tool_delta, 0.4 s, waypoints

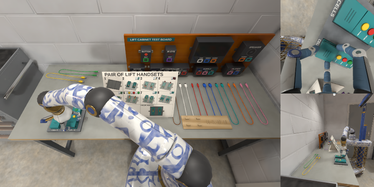R -409 744 318, -1 100 0, 1 0 100, 54, tips 0 -33 145, 32 18 146, -31 18 146. Base. Camera 795, 0 82 58, 100 0 0

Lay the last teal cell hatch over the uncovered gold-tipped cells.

R500501507500500500485t500504499i487497497m512497497 B500500500
